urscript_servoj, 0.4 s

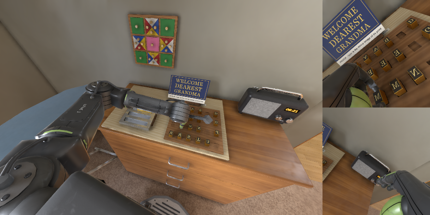R joints 116 67 -75 110 -92 96 -137, 436 -307 352, 0 0 -100, 100 0 0, 96, tips 15 -12 123, 21 106 124, 4 106 125, -13 107 122, -28 104 102. L joints 79 32 -93 114 40 -86 92, 479 78 40, 0 0 -100, -99 -12 0, 9, tips 15 -30 124, 15 -65 125, 7 -43 68, -10 -40 61, -21 -39 55. Torso joints 407. Base. Head 24 45. Camera 97 31 534, 65 28 -71, 40 -92 0
servoj([2.0301, 1.1684, -1.3147, 1.9214, -1.6093, 1.6749, -2.3990]) # right
rq_move(0) # right
set_thumb([0.015, -0.012, 0.123]) # right
set_index([0.021, 0.106, 0.124]) # right
set_middle([0.004, 0.106, 0.125]) # right
set_ring([-0.013, 0.107, 0.122]) # right
set_little([-0.028, 0.104, 0.102]) # right
servoj([1.3712, 0.5538, -1.6264, 1.9820, 0.7016, -1.4999, 1.6128]) # left
rq_move(231) # left
set_thumb([0.015, -0.030, 0.124]) # left
set_index([0.015, -0.065, 0.125]) # left
set_middle([0.007, -0.043, 0.068]) # left
set_ring([-0.010, -0.040, 0.061]) # left
set_little([-0.021, -0.039, 0.055]) # left
set_torso([0.407])
set_base([0.000, 0.000, 0.0000])
set_head([0.4103, 0.7845])

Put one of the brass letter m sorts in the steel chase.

servoj([2.0293, 1.1695, -1.3149, 1.9238, -1.6097, 1.6739, -2.3977]) # right
servoj([1.4413, 0.5879, -1.6064, 2.0182, 0.7786, -1.5181, 1.5914]) # left
rq_move(255) # left
set_thumb([0.016, -0.046, 0.119]) # left
set_index([0.018, -0.049, 0.120]) # left
set_middle([0.007, -0.043, 0.064]) # left
set_ring([-0.010, -0.041, 0.057]) # left
set_little([-0.021, -0.040, 0.052]) # left
set_base([0.000, 0.000, 0.0002])
